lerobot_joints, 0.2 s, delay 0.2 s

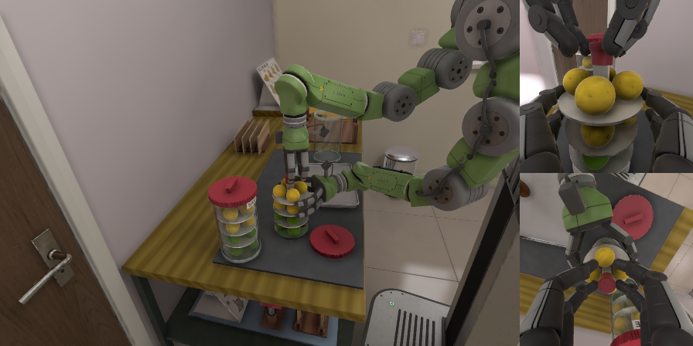R joints -46 34 20 59 119 149 42, 465 195 210, 0 0 -100, -54 84 0, 20, tips 18 -18 146, 18 18 147, -18 21 148, -18 -20 148. L joints -38 -17 24 66 59 101 -15, 484 200 128, 69 72 -3, 72 -69 0, 100, tips 19 51 147, 18 -65 145, -18 -71 147, -18 71 147. Torso joints 835. Base. Camera 184 861 632, 45 -74 -50, -88 -47 -8
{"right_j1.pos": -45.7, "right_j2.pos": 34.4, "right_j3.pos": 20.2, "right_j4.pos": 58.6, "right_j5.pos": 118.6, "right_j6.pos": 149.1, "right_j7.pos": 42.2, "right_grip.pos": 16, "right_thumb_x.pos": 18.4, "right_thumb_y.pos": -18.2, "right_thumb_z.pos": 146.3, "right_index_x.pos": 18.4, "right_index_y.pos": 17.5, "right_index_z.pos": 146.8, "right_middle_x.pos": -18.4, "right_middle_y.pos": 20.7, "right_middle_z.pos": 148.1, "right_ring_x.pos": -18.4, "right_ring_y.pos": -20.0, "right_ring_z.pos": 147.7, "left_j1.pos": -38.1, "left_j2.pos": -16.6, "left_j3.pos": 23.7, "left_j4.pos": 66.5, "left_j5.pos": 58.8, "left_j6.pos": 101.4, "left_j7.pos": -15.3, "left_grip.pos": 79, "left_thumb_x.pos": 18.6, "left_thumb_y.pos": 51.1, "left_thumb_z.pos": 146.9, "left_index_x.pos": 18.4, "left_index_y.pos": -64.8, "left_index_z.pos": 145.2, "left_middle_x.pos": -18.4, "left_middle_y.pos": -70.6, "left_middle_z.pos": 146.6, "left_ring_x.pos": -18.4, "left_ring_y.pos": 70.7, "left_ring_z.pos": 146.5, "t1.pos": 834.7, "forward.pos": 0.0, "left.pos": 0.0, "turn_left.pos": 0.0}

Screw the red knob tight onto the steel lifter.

{"right_j1.pos": -46.8, "right_j2.pos": 40.5, "right_j3.pos": 10.1, "right_j4.pos": 62.5, "right_j5.pos": 118.5, "right_j6.pos": 149.3, "right_j7.pos": 89.4, "right_grip.pos": 16, "right_thumb_x.pos": 18.4, "right_thumb_y.pos": -18.5, "right_thumb_z.pos": 146.1, "right_index_x.pos": 18.4, "right_index_y.pos": 17.4, "right_index_z.pos": 146.8, "right_middle_x.pos": -18.4, "right_middle_y.pos": 9.4, "right_middle_z.pos": 143.9, "right_ring_x.pos": -18.4, "right_ring_y.pos": -12.0, "right_ring_z.pos": 144.6, "left_j1.pos": -38.1, "left_j2.pos": -16.5, "left_j3.pos": 23.7, "left_j4.pos": 66.4, "left_j5.pos": 58.8, "left_j6.pos": 101.4, "left_j7.pos": -15.2, "left_grip.pos": 67, "left_thumb_x.pos": 18.4, "left_thumb_y.pos": 34.9, "left_thumb_z.pos": 146.1, "left_index_x.pos": 18.4, "left_index_y.pos": -42.4, "left_index_z.pos": 148.3, "left_middle_x.pos": -18.4, "left_middle_y.pos": -70.1, "left_middle_z.pos": 146.6, "left_ring_x.pos": -18.4, "left_ring_y.pos": 70.1, "left_ring_z.pos": 146.6, "t1.pos": 834.5, "forward.pos": 0.0, "left.pos": 0.0, "turn_left.pos": 0.0}
